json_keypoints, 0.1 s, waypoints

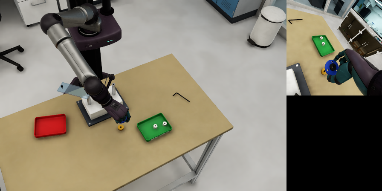R 678 -60 106, -5 5 -100, 79 62 -1, 35, tips 15 12 124, 16 79 125, 6 45 62, -10 43 56, -22 42 51. Base. Camera 1347 -325 1255, -52 29 -80, 43 90 5
{"arm": {"points": [683.4, -66.6, 225.6, 656.2, -77.2, 106.0, 699.3, -43.5, 105.7], "thumb": [15.4, 12.5, 124.4], "index": [15.8, 79.0, 125.4], "middle": [6.4, 45.4, 62.4], "ring": [-10.4, 42.6, 55.9], "little": [-22.1, 42.0, 50.9]}, "base": [0.0, 0.0, 0.000]}

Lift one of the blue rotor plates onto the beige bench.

{"arm": {"points": [682.8, -66.2, 222.5, 662.2, -72.1, 102.8, 692.9, -48.1, 102.7], "thumb": [16.3, 32.2, 122.2], "index": [17.4, 59.2, 122.1], "middle": [6.4, 44.6, 62.8], "ring": [-10.7, 42.3, 56.3], "little": [-21.4, 41.1, 51.4]}, "base": [0.0, 0.1, 0.001]}
